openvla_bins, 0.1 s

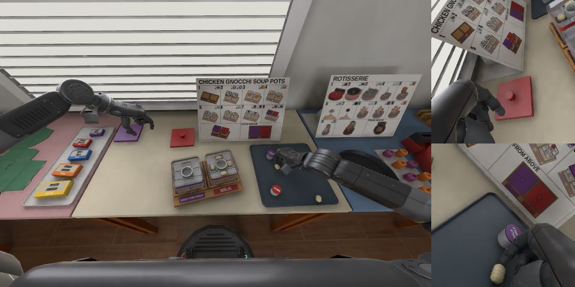R 280 102 641, 0 61 79, -24 -77 60, 19, tips 15 23 124, 15 71 126, 6 43 74, -10 40 66, -22 39 59. L -294 -55 582, 0 61 79, -86 40 -31, 33, tips 15 -13 124, 15 -80 125, 6 -43 74, -10 -41 66, -21 -39 60. Base. Head -1 50. Camera 587, 0 -62 -79

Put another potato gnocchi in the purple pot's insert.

128 128 128 128 128 128 19 128 129 128 128 128 128 128 128 128 128 128 128 128 128 128 128 128 128 128 128 128 89 128 128 128 128 128 128 128 128 128 128 128 128 128 128 128 128 128 128 128 128
